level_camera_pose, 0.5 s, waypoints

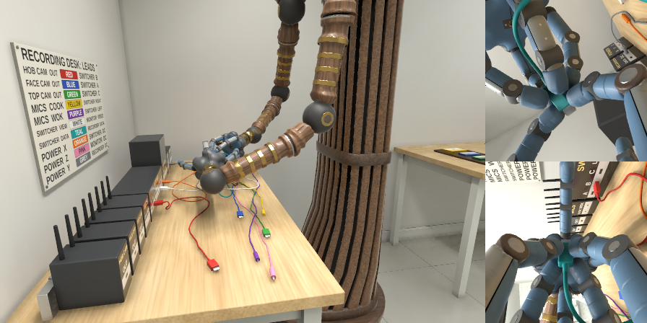R -126 268 1154, -61 15 -78, 65 66 -37, 16, tips 0 -18 179, 18 -1 179, 0 17 180, -18 0 179. L -147 272 1145, -16 -5 99, 14 99 7, 12, tips 0 15 162, 116 0 176, 0 -16 162, -116 0 177. Base. Camera 436, -1 25 97, 100 3 0
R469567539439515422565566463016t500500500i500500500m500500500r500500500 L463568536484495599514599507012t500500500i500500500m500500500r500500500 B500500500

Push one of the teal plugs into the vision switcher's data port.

R469567538439515422565566463001t500507497i491501495m500490495r510500495 L463568537484495599514599507012t500501500m500499500
